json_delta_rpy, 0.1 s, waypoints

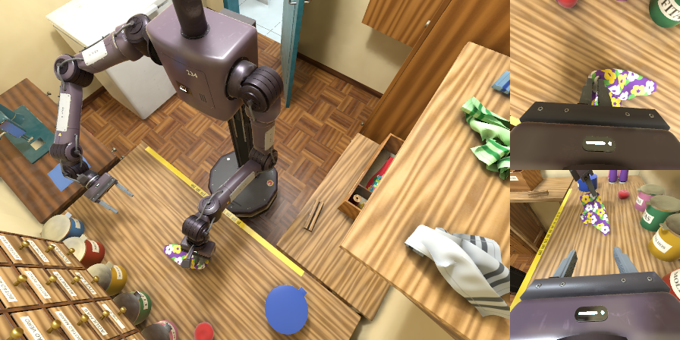R 552 -130 989, 2 88 -47, 100 0 3, 70. L 558 251 941, 40 11 -91, 27 -96 0, 9. Base. Camera 481 486 1879, -33 -25 -91, -54 84 -4

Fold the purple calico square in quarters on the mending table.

{"right": {"position": {"x": -0.6, "y": -1.2, "z": -0.2}, "rotation": {"roll": -0.2, "pitch": -0.2, "yaw": 0.4}}, "left": {"position": {"x": 7.5, "y": 24.0, "z": -27.9}, "rotation": {"roll": -0.4, "pitch": 1.2, "yaw": 1.6}, "grip": 0.05}, "base": {"forward": -0.1, "left": 0.1, "turn_left": 0.1}}
